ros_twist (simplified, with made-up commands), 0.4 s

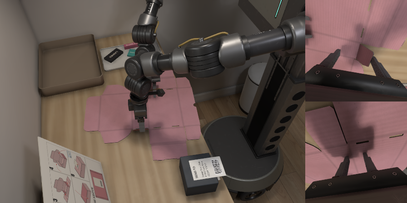R 552 -66 817, 5 34 -94, -99 13 0, 42. L 620 96 865, 0 -1 -100, 16 99 -1, 92. Camera 713 779 1770, -13 -64 -76, -97 24 -3

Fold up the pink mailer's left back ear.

right_twist: {linear: {x: 0.000, y: -0.001, z: 0.000}, angular: {x: 0.00, y: 0.00, z: 0.00}}
right_gripper: {position: 0.042}
left_twist: {linear: {x: -0.013, y: -0.082, z: -0.004}, angular: {x: -0.19, y: 0.05, z: 0.01}}
left_gripper: {position: 0.045}
